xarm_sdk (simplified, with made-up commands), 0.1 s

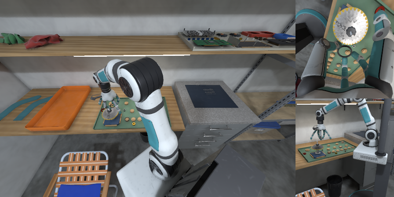R 570 62 206, 0 -1 -100, 46 -89 1, 39, tips 0 -27 147, 98 -32 140, 17 22 147, -16 22 147, -99 -32 140. Base. Camera 8 139 781, 57 -42 -71, -59 -81 0
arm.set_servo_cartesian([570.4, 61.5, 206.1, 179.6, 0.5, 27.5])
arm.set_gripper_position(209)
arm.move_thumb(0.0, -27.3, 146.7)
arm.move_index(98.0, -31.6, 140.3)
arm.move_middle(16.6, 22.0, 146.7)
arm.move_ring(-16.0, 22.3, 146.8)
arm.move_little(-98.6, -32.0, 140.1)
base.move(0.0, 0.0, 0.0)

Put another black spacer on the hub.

arm.set_servo_cartesian([592.8, 88.2, 197.9, 179.8, 0.1, 27.5])
arm.set_gripper_position(128)
arm.move_thumb(0.0, -22.5, 144.8)
arm.move_index(97.9, -31.4, 140.3)
arm.move_middle(15.1, 20.0, 145.6)
arm.move_ring(-14.0, 18.3, 144.8)
arm.move_little(-99.1, -32.2, 139.8)
base.move(0.1, 0.0, 0.0)
